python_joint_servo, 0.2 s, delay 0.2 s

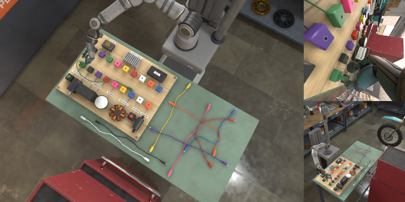R joints -89 -64 -122 74 10 35 -146, 499 -420 64, 61 -48 -63, 60 80 -3, 18, tips 13 18 104, 13 60 106, 5 38 57. Torso joints 531. Base. Camera 728 174 1159, -20 -12 -97, -53 85 0
arm.servo_j([-1.559, -1.119, -2.137, 1.297, 0.172, 0.613, -2.545])
arm.gripper.move(0.018)
arm.move_thumb(0.013, 0.018, 0.104)
arm.move_index(0.013, 0.060, 0.106)
arm.move_middle(0.005, 0.038, 0.057)
torso.move(0.531)
base.move(0.000, 0.000, 0.000)

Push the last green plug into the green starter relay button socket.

arm.servo_j([-1.494, -1.065, -2.106, 1.387, 0.180, 0.602, -2.538])
arm.move_thumb(0.013, 0.018, 0.105)
arm.move_index(0.012, 0.061, 0.105)
arm.move_middle(0.005, 0.038, 0.060)
